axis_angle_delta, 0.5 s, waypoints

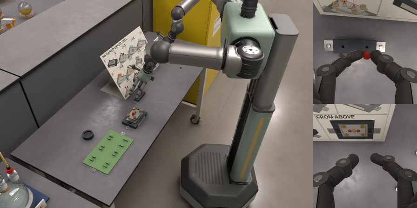R 452 -374 142, 42 -16 -89, -36 -93 0, 17, tips 0 -18 145, 23 103 129, 0 16 146, -23 102 130. L 550 -112 71, 27 -15 -95, -43 -90 3, 9, tips 0 17 145, 23 -91 138, 0 -10 146, -23 -91 138. Base. Camera 368 1210 1146, 5 -74 -67, -100 -7 0

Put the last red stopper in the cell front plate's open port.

right position: 0.0 0.0 0.0; gripper: 1.7; thumb: 0.0 0.0 0.0; index: 0.0 0.0 0.0; middle: 0.0 0.0 0.0; ring: 0.0 0.0 0.0
left position: 0.2 5.6 2.7; rotation: 0.00 0.11 0.99 31.8; gripper: 0.0; thumb: 0.0 -0.3 -0.1; index: 0.0 0.3 0.2; middle: 0.0 0.6 -0.2; ring: 0.0 0.3 0.2
base: 0.0 0.0 0.0
